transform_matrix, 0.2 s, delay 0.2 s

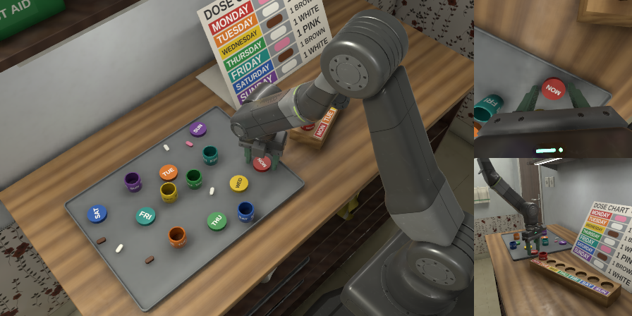R 529 29 861, 0 1 -100, -87 -50 0, 60. Base. Camera 45 540 1856, 44 -39 -81, -68 -74 -2
matrix: 0.495 -0.869 0.002 0.529 -0.869 -0.495 0.006 0.029 -0.004 -0.005 -1.000 0.861; gripper: 0.060
base: 0.000 0.000 0.000

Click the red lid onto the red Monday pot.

matrix: 0.496 -0.868 0.000 0.528 -0.868 -0.496 0.005 0.029 -0.004 -0.002 -1.000 0.858; gripper: 0.020
